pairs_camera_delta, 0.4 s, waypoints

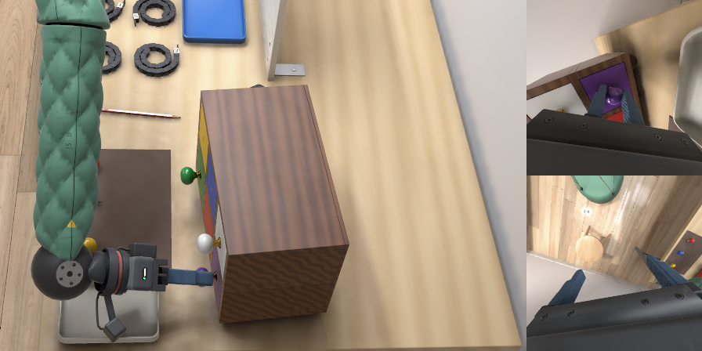R -664 -153 1061, -11 60 80, 78 -44 43, 110. L -95 156 1317, 90 12 42, -43 10 89, 28. Camera 1222, 10 -60 -80

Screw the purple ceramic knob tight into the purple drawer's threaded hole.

R: position x=+0 y=+0 z=+0 rotation rx=+0.0 ry=+0.1 rz=+0.0 | L: position x=+0 y=-2 z=-1 rotation rx=+0.1 ry=+0.3 rz=-0.2 grip=+24
